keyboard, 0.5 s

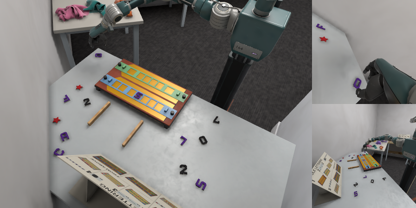R -277 834 1034, 0 100 -1, -100 0 -10, 32, tips 15 14 125, 15 79 125, 6 43 74, -10 40 66, -22 39 60. Base. Camera 886, 5 79 61, 100 -6 0

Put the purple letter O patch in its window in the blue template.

> a13 f37 w16 e2
